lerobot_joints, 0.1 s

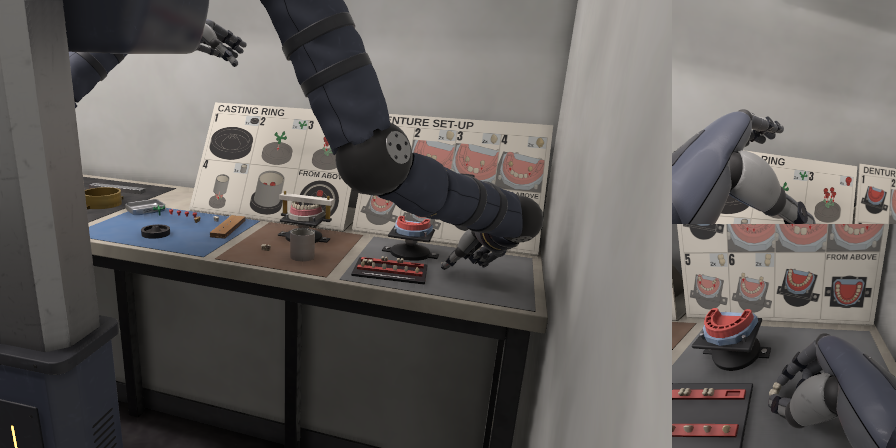R joints -6 26 33 60 84 -60 -42, 401 -478 26, 18 59 -79, 97 -25 4, 5, tips 16 33 124, 16 62 126, 7 44 68, -10 42 60, -22 40 55. L joints 16 13 -21 122 16 -56 60, 561 35 395, 39 -74 -55, -92 -26 -29, 96, tips 15 12 123, 21 -106 124, 4 -106 125, -13 -107 122, -28 -104 102. Torso joints 929. Base. Camera -594 -497 410, 92 23 -31, 25 -97 3
{"right_j1.pos": -6.1, "right_j2.pos": 25.8, "right_j3.pos": 32.6, "right_j4.pos": 59.6, "right_j5.pos": 84.2, "right_j6.pos": -60.1, "right_j7.pos": -41.8, "right_grip.pos": 5, "right_thumb_x.pos": 16.3, "right_thumb_y.pos": 33.4, "right_thumb_z.pos": 124.4, "right_index_x.pos": 15.5, "right_index_y.pos": 62.1, "right_index_z.pos": 126.3, "right_middle_x.pos": 6.8, "right_middle_y.pos": 43.7, "right_middle_z.pos": 67.8, "right_ring_x.pos": -9.6, "right_ring_y.pos": 41.8, "right_ring_z.pos": 59.9, "right_little_x.pos": -21.6, "right_little_y.pos": 40.2, "right_little_z.pos": 54.7, "left_j1.pos": 16.5, "left_j2.pos": 12.6, "left_j3.pos": -21.2, "left_j4.pos": 121.7, "left_j5.pos": 15.6, "left_j6.pos": -56.3, "left_j7.pos": 60.2, "left_grip.pos": 100, "left_thumb_x.pos": 15.0, "left_thumb_y.pos": 12.0, "left_thumb_z.pos": 123.1, "left_index_x.pos": 21.1, "left_index_y.pos": -105.6, "left_index_z.pos": 124.2, "left_middle_x.pos": 4.0, "left_middle_y.pos": -106.2, "left_middle_z.pos": 125.3, "left_ring_x.pos": -12.6, "left_ring_y.pos": -106.9, "left_ring_z.pos": 121.5, "left_little_x.pos": -28.1, "left_little_y.pos": -104.4, "left_little_z.pos": 102.2, "t1.pos": 928.9, "forward.pos": 0.0, "left.pos": 0.0, "turn_left.pos": 0.0}

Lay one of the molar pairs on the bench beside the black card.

{"right_j1.pos": -5.8, "right_j2.pos": 25.8, "right_j3.pos": 32.7, "right_j4.pos": 58.6, "right_j5.pos": 84.6, "right_j6.pos": -60.4, "right_j7.pos": -42.4, "right_grip.pos": 0, "right_thumb_x.pos": 16.0, "right_thumb_y.pos": 39.5, "right_thumb_z.pos": 122.4, "right_index_x.pos": 16.3, "right_index_y.pos": 56.1, "right_index_z.pos": 124.9, "right_middle_x.pos": 6.7, "right_middle_y.pos": 43.7, "right_middle_z.pos": 68.0, "right_ring_x.pos": -9.8, "right_ring_y.pos": 41.0, "right_ring_z.pos": 59.7, "right_little_x.pos": -21.0, "right_little_y.pos": 39.6, "right_little_z.pos": 54.5, "left_j1.pos": 16.4, "left_j2.pos": 12.6, "left_j3.pos": -21.2, "left_j4.pos": 121.7, "left_j5.pos": 15.6, "left_j6.pos": -56.3, "left_j7.pos": 60.2, "left_grip.pos": 100, "left_thumb_x.pos": 15.0, "left_thumb_y.pos": 12.0, "left_thumb_z.pos": 123.1, "left_index_x.pos": 21.1, "left_index_y.pos": -105.6, "left_index_z.pos": 124.2, "left_middle_x.pos": 4.0, "left_middle_y.pos": -106.2, "left_middle_z.pos": 125.3, "left_ring_x.pos": -12.6, "left_ring_y.pos": -106.9, "left_ring_z.pos": 121.5, "left_little_x.pos": -28.1, "left_little_y.pos": -104.4, "left_little_z.pos": 102.2, "t1.pos": 928.9, "forward.pos": -0.1, "left.pos": 0.0, "turn_left.pos": 0.0}
